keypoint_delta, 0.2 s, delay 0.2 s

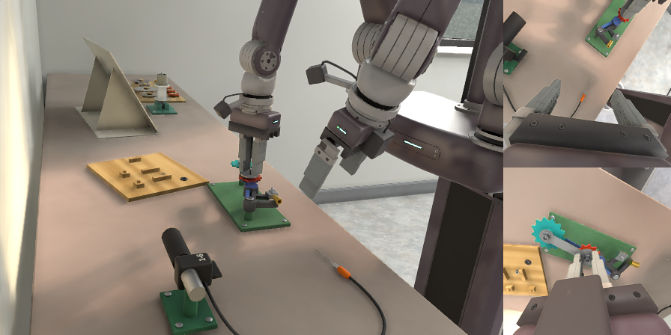R 24 337 924, 0 100 0, 81 0 -58, 20. L 139 248 669, -22 90 37, 69 -13 72, 94. Base. Camera 419, 3 34 94, 100 -7 0

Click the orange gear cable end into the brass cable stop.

R495477501490501502511501497 L500500500 B500500500
